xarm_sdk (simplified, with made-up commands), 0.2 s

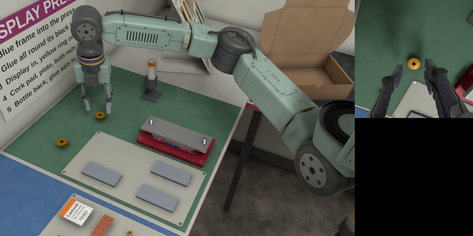R 810 134 54, 0 0 -100, -71 -71 0, 44. Base. Camera 222 516 661, 45 -57 -69, -75 -66 6
arm.set_servo_cartesian([810.1, 133.8, 54.0, 180.0, -0.1, -45.1])
arm.set_gripper_position(310)
base.move(0.0, 0.0, 0.0)

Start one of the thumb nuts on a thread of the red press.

arm.set_servo_cartesian([810.5, 133.0, 45.0, 180.0, -0.1, -45.2])
